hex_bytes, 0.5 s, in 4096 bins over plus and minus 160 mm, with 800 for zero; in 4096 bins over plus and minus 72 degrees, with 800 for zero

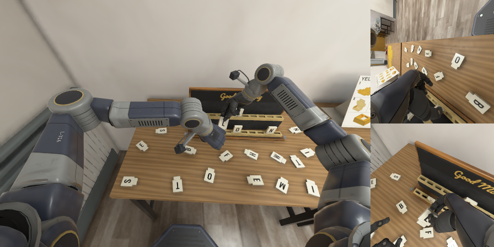R 183 424 427, -33 81 -48, -12 47 88, 4, tips 18 50 120, 22 69 126, 4 69 125, -10 40 66, -21 39 60. L 100 461 335, -1 81 59, -84 -33 44, 38, tips 15 -10 124, 15 -83 126, 6 -44 74, -10 -40 65, -21 -38 59. Base. Camera 1418, 0 72 69, 100 0 0

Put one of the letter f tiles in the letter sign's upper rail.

1868A33BC49F6887E4FFF8008008008008008008008008008008008008008008007614E7A259F67A48E698E8008008008008008008008008008008008007FC7F480E800800800
